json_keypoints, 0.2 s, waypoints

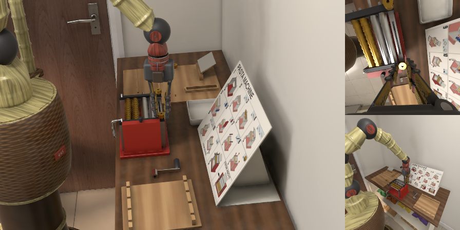R 524 157 156, -1 -1 -100, 94 33 -1, 22. Base. Camera 1177 -1131 1026, -37 77 -52, 91 40 -5
{"arm": {"points": [524.7, 159.1, 275.5, 503.7, 150.3, 155.8, 543.5, 164.4, 155.2]}, "base": [0.0, 0.0, 0.000]}

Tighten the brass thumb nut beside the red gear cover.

{"arm": {"points": [524.6, 158.3, 275.8, 508.4, 152.5, 155.9, 539.8, 160.1, 155.7]}, "base": [0.0, -0.1, 0.000]}
